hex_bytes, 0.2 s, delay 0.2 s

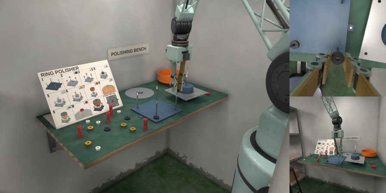R 187 473 1239, 0 100 0, 77 0 63, 30. Base. Camera 625, 0 39 92, 100 -1 0

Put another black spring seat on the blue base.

7FF801877800800800E61800800800
